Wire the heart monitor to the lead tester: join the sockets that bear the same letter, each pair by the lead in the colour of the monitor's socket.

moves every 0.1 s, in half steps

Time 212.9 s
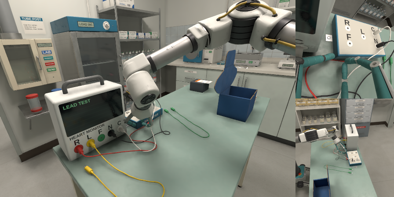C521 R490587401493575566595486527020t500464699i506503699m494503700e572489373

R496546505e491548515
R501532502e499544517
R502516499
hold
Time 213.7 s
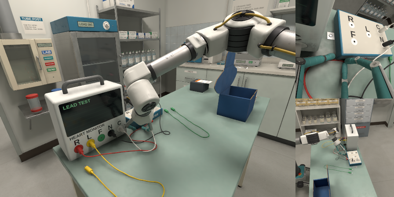C521 R490592402492575566595487527019t500465700i506503699m494503700e571495375

R509502492t500496501
R517500487498500497500t500495500
R526500481495500496500t500496499
R536500489490502495500t500498498
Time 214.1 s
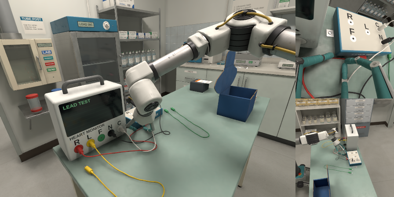C521 R492592400492576565595487527022t500461700i506503699m494503700e573494375

R544500505487502494500t500502498
R548498527484502494500t500505498
R549498540484502494500t500508499
R547496541487502494500t500509501
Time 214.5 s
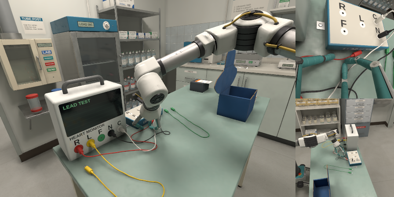C521 R500593404495581559595486527018t500467698i506503699m494503700e581494379

R546496535488502496500t500506503
R542496518491502496500t500502503
R542496499491502496500t500494503
R536498482t500488502
